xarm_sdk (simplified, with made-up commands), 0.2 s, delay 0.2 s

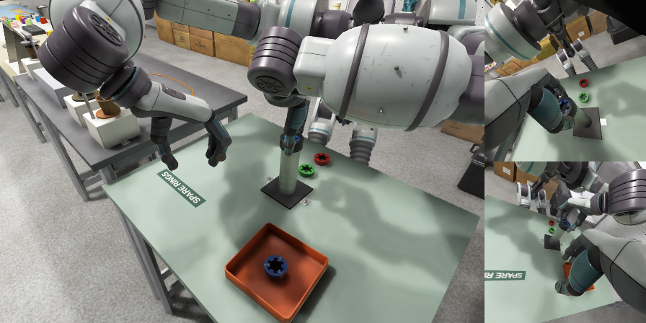R 677 -259 216, 0 0 -100, -64 76 0, 56, tips 22 19 153, 30 96 155, 6 96 155. L 480 -104 170, -1 -2 -100, 100 3 -1, 47, tips 23 -25 153, 29 -94 155, 5 -92 155. Camera 1043 6 544, -73 -31 -61, -38 93 -3
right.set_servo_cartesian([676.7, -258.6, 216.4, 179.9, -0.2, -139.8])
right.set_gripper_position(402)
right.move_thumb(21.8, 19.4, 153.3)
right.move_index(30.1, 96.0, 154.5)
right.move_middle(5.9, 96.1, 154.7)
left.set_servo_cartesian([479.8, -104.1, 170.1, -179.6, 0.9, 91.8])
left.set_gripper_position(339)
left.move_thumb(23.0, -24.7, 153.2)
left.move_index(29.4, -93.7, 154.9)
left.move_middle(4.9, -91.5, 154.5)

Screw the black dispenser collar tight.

right.set_servo_cartesian([676.6, -260.5, 215.8, 179.9, -0.2, -139.9])
right.set_gripper_position(406)
right.move_thumb(21.8, 19.5, 153.3)
right.move_index(30.1, 96.1, 154.5)
right.move_middle(5.9, 96.5, 154.7)
left.set_servo_cartesian([479.3, -106.2, 169.9, -179.5, 0.7, 91.8])
left.set_gripper_position(232)
left.move_thumb(21.3, -57.7, 144.2)
left.move_index(28.7, -68.5, 148.9)
left.move_middle(5.8, -80.5, 151.4)
